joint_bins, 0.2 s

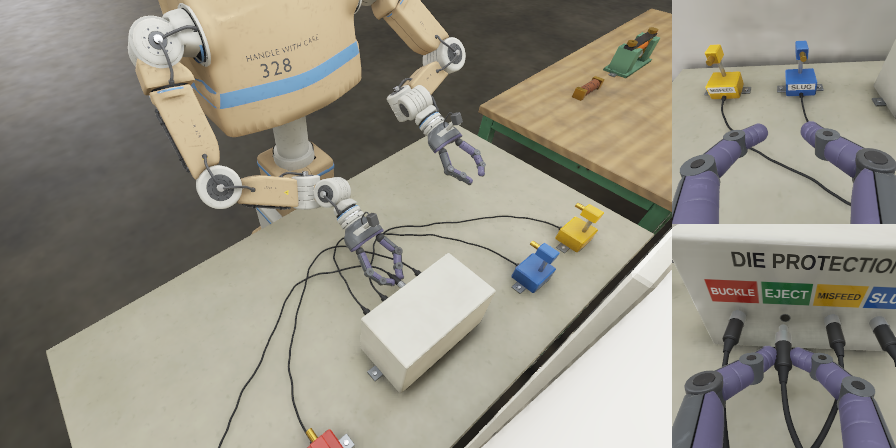R joints 35 9 -82 77 50 -52 128, 537 -90 59, 89 1 -45, 1 -100 0, 8, tips 0 -13 146, 0 12 146. L joints 37 37 -90 117 72 -60 111, 480 224 138, 91 0 -42, 0 -100 0, 27, tips 0 22 146, 0 -22 147. Torso joints 589. Base. Camera 847 -456 775, -54 38 -75, 62 79 -4

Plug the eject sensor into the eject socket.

129 122 132 117 126 128 130 0 128 128 128 128 128 128 128 128 128 128 128 128 128 55 128 128 128 128 128 128 128 128 128 128
